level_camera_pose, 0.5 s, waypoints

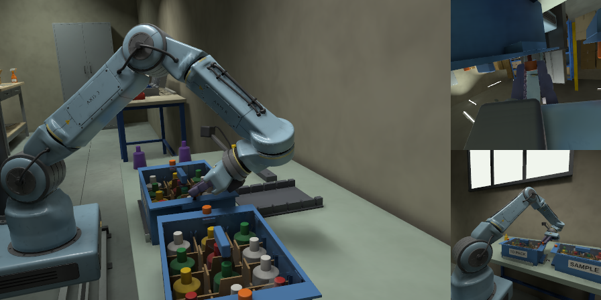R -71 279 770, -82 54 19, -23 -1 -97, 16. Base. Camera 401, -1 25 97, 100 4 0
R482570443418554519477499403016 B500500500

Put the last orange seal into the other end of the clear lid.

R482572442418554519478499403000
